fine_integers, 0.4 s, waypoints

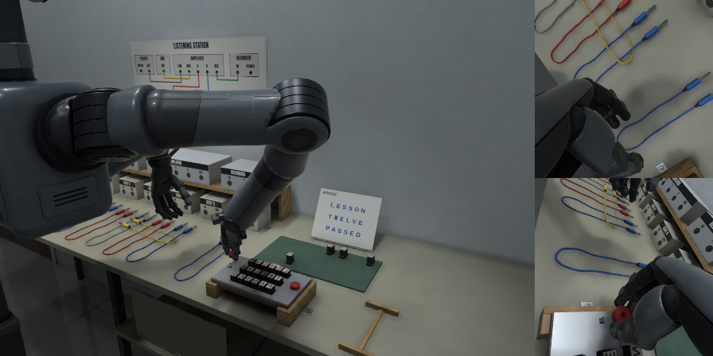R 438 -132 95, 0 0 -100, 46 89 0, 17, tips 16 30 123, 25 64 125, 6 64 124, -14 43 57. L 443 70 176, 9 -71 -70, 8 -70 71, 46, tips 17 -16 124, 26 -79 125, 6 -78 124, -15 -79 121. Base. Camera -225 -776 607, 75 59 -31, 61 -79 -1
43839,-13164,9523,-7460,-30494,26,1743,1600,2971,12339,2501,6353,12465,560,6375,12415,-1353,4260,5664,44262,7010,17614,23470,1415,644,4620,1723,-1575,12369,2643,-7858,12465,560,-7832,12420,-1542,-7862,12112,0,0,0

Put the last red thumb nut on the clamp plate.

42871,-13024,8471,-7482,-30484,30,248,1747,3977,12054,2508,5868,12323,560,5912,12235,-1340,4229,5665,44271,7025,17608,23470,1415,642,4658,1728,-1548,12371,2636,-7878,12466,560,-7838,12416,-1574,-7820,12108,4,0,3
